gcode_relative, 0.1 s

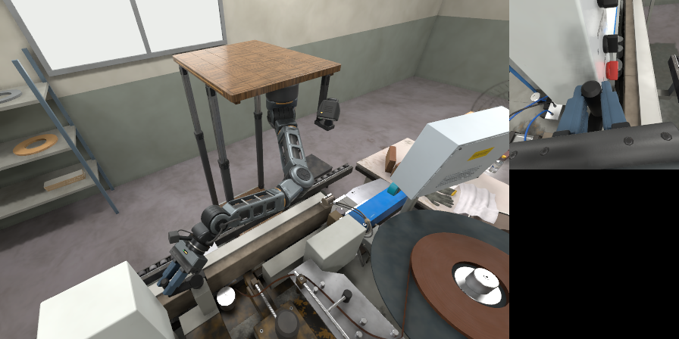R 748 -726 340, 21 -86 -47, -97 -24 0, 22. Camera 1133 -638 985, -67 38 -64, 53 85 -5

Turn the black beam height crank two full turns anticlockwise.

G91 G1 X15.5 Y4.5 Z-0.3 A0.0 B0.0 C0.0 S16.7
